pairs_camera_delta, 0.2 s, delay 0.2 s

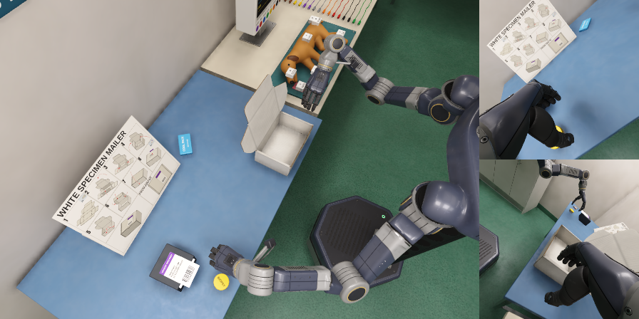R 319 -244 1247, -4 56 83, -45 73 -52, 71, tips 15 4 125, 21 89 125, 4 90 125, -13 89 122, -27 92 108. L -31 336 990, 0 44 90, 83 51 -24, 72, tips 15 -3 124, 21 -90 126, 4 -91 126, -12 -91 122, -28 -92 108. Base. Camera 1923, 0 -48 -88

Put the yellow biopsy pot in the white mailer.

R: position x=+0 y=+0 z=+0 grip=-1 thumb thumb_x=+0 thumb_y=+0 thumb_z=+0 index index_x=+0 index_y=+1 index_z=+1 middle middle_x=+0 middle_y=+0 middle_z=+0 ring ring_x=+0 ring_y=+1 ring_z=+0 little little_x=+0 little_y=+0 little_z=+0 | L: position x=-33 y=+56 z=-20 rotation rx=-4.5 ry=-6.9 rz=-14.2 grip=-1 thumb thumb_x=+0 thumb_y=-1 thumb_z=+0 index index_x=+0 index_y=+0 index_z=+0 middle middle_x=+0 middle_y=+0 middle_z=+0 ring ring_x=+0 ring_y=+0 ring_z=+0 little little_x=+0 little_y=-1 little_z=+0 | base forward=+0 left=+0 turn_left=+0.0
